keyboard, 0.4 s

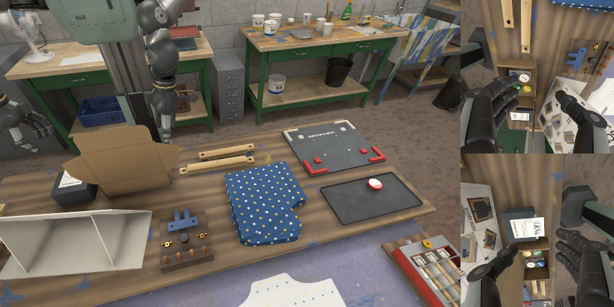R -648 490 563, 17 98 4, -23 0 97, 62, tips 0 -41 145, 23 39 147, 0 39 147, -23 39 147. L -208 445 551, -17 98 -5, 24 -1 -97, 62, tips 0 40 145, 23 -39 146, 0 -39 146, -23 -39 146. Base. Camera 717, -1 71 71, 100 1 0

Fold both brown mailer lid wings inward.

R> d79 r23 s54 x1
